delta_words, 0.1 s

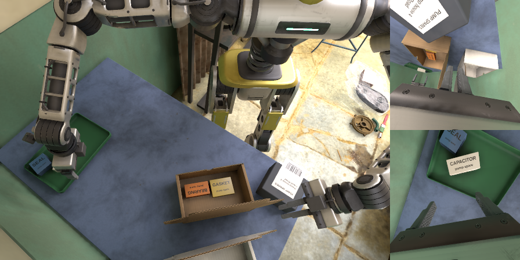R -353 702 229, -17 99 -1, -10 -1 100, 94. L 270 656 74, -69 71 -13, 18 0 -98, 12. Base. Camera 802, 3 90 44, 100 -3 0

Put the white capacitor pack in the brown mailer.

R left 49 down 3 away 17 cw 1 tipleft 1 L right 0 B500500500
